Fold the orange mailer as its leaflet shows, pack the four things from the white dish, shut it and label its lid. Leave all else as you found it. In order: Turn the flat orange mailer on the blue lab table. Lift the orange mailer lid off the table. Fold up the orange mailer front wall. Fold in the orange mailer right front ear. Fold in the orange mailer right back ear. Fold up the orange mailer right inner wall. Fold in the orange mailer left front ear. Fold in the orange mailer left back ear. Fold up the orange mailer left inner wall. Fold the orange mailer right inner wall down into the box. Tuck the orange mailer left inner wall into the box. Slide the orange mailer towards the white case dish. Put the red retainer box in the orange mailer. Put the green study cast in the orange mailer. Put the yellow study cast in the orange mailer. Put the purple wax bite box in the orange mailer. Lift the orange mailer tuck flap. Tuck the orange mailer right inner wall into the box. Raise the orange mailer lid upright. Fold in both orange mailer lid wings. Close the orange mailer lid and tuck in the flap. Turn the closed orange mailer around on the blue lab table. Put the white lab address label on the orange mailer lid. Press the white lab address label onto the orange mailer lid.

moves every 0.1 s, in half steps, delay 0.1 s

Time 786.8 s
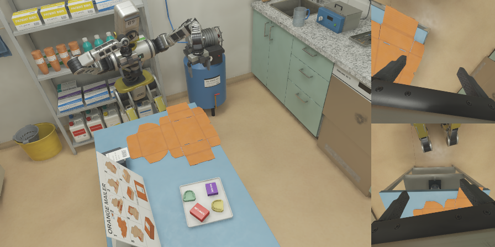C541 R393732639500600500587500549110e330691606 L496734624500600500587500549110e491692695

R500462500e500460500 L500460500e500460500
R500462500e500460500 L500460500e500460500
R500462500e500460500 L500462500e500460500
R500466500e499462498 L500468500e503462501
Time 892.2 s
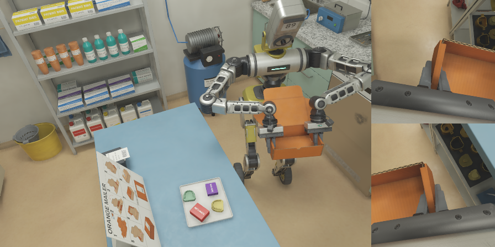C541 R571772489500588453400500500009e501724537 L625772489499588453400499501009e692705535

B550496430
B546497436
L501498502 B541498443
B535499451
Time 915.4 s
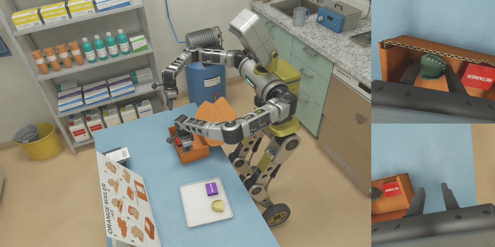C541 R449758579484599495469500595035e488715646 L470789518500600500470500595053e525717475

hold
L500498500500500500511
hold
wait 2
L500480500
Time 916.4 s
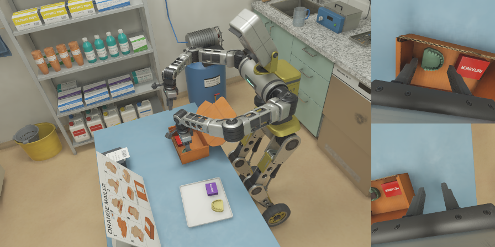C541 R449758579484599495469500595035e488715646 L470777517500600500470500595064e526711473

L526458435500492500500
L536488408500488500500
L540502394500488500500e565496429
L543506391500490500500e568496434
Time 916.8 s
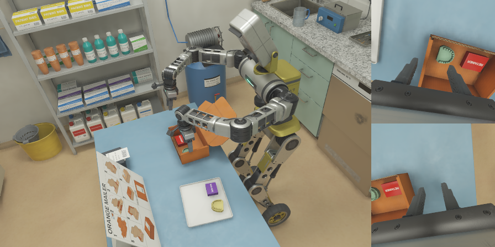C541 R449758578484599495469500595035e488715646 L475766505499600500465500594064e534706463

L545508390499488498500
L542508389499488498500
L542510389500488500500
L543514391500488500500
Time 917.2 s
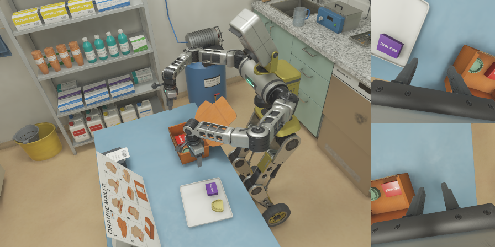C541 R449758578484599495469500595035e488715646 L484768481500600500457500590064e549706450

L543518391499488498500
L543524391499488498500
L544528392500488500500
L542528393500488500500
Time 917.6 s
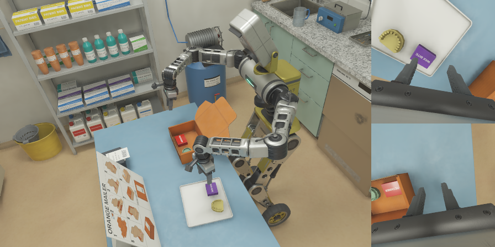C541 R449758579484599495469500595035e488715646 L493772457500600500449500586064e564709442

L542526393500490500500e543508487
L534522417500492500500
L516510461
L503502492
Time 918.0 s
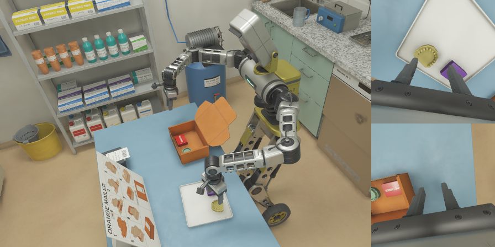C541 R449758578484599495469500595035e488715646 L502777436500600501443499582064e574712439

hold
hold
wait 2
L498500501
hold
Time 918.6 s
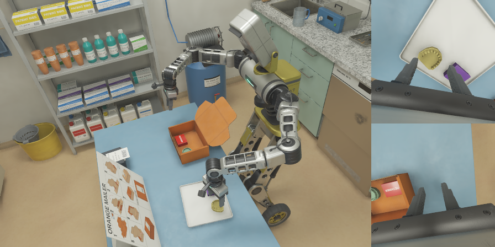C541 R449758578484599495469500595035e488715646 L502777435500600500442499582064e574712439

hold
hold
L500504500500522500509
L502508499500542500500
L503510496500552500500
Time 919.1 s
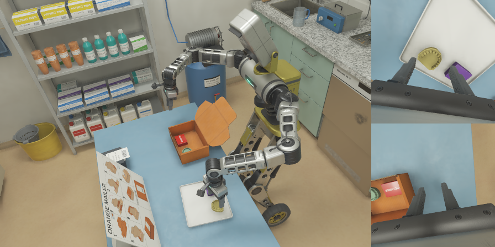C541 R449758578484599495469500595035e488715646 L502778435500600501456499590073e574712439

L503510496500552500500
L501510497498552501500
L501512497498550501500
L501518497500538500500
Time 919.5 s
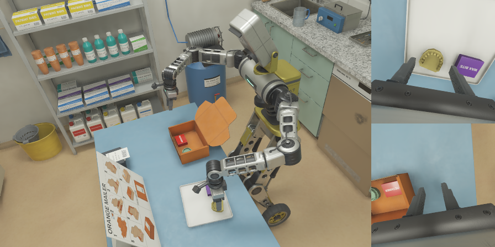C541 R449758578484599495469500595035e488715646 L503781434500600500493500600073e574713439

L501526497500526500500
L500536500500514500500
L500538500
L500524500
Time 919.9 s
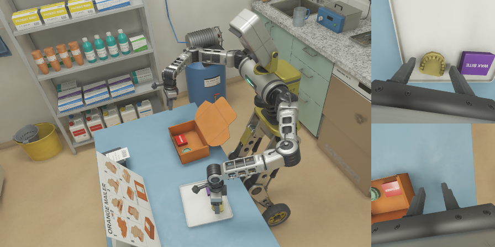C541 R449758578484599495469500595035e488715646 L503787434500600500505500600073e573715439

L500508500
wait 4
L501500497
hold
hold
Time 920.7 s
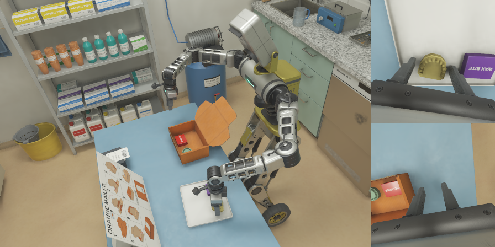C541 R449758579484599495469500595035e488715646 L503789434500600500505500600073e573716439

hold
L500500500500500500497
hold
L500500500500500500497
L500500500500500500497
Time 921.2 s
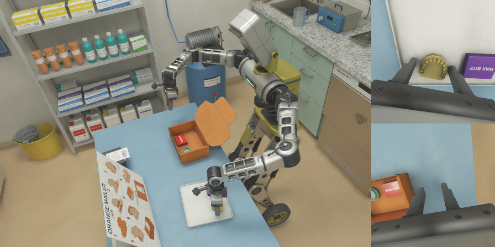C541 R449758578484599495469500595035e488715646 L503789434500600500505500600069e573716439

L500500500500500500497
L500500500500500500497
L500500500500500500497
L500500500500500500497
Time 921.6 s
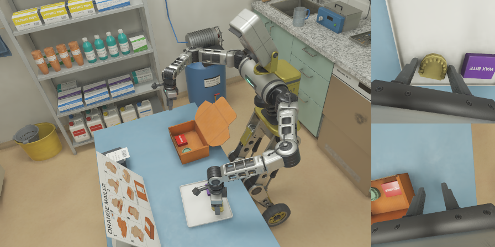C541 R449758578484599495469500595035e488715646 L503789434500600500505500600063e573716439

L500500500500500500497
L500500500500500500497
L500500500500500500497
L500500500500500500497
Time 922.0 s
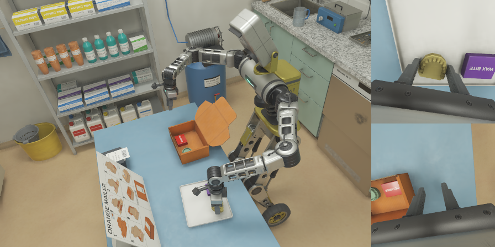C541 R449758578484599495469500595035e488715646 L503789434500600500505500600057e573716439

hold
L500500500500500500497
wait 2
L500486504
L498460510
L492442529500498500500e498476501
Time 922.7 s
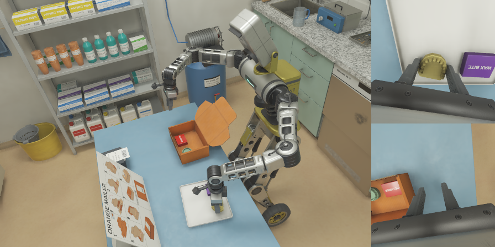C541 R449758578484599495469500595035e488715646 L503785434500600500505500600056e574715439

L483444560500494500500e488472504
L478452585500492500500
L477456597502490499500
L475458600502490499500
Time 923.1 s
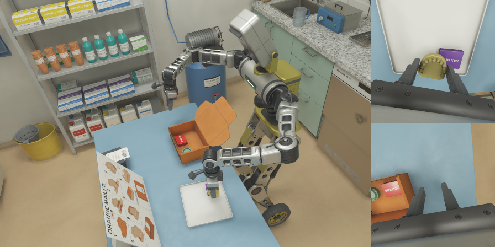C541 R449758579484599495469500595035e488715646 L499774451500600500499500600056e570710440

L474464603500492500500
L473474606500492500500
L474484607500490500500
L474488607502490499500e439482531
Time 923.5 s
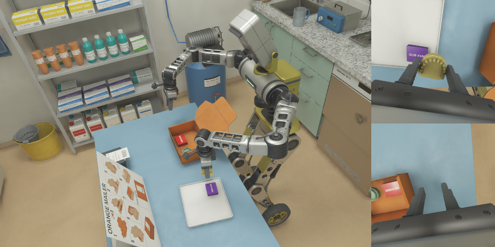C541 R449758578484599495469500595035e488715646 L493768473500600500493500600056e559707444

L474490607502490499500
L472490608500490500500
L472492608500490500500
L472494608500490500500
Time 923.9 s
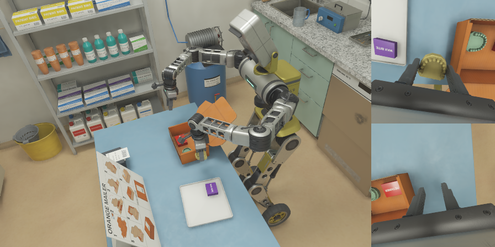C541 R449758578484599495469500595035e488715646 L488766497500600500485500599056e545704454

L472496608501490502500
L472498608501490502500
L474502607500490500500
L474502607502490499500
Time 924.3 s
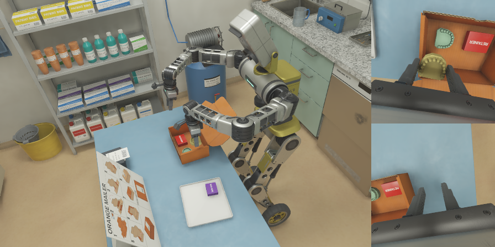C541 R449758578484599495469500595035e488715646 L482766517500600500479500598056e534703464

L474500607503490501500
L476504602501490502500e454498586
L477512592500492500500
L483512567
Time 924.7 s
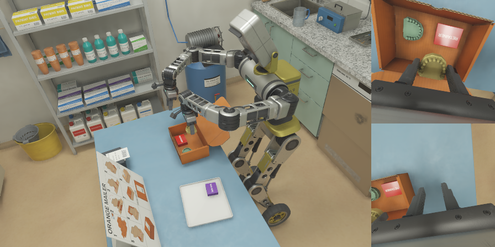C541 R449758578484599495469500595035e488715646 L477767540500600500471500596056e523704482

L493506530501498502500
hold
hold
hold
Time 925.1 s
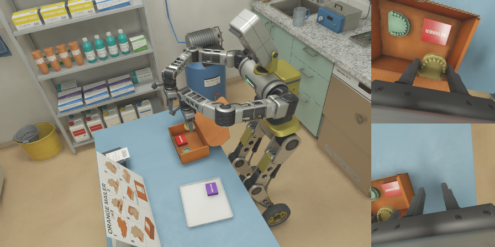C541 R449758578484599495469500595035e488715646 L476768546500600500470500595056e520705490

L498532501
L500566500
L499578498
L499570498
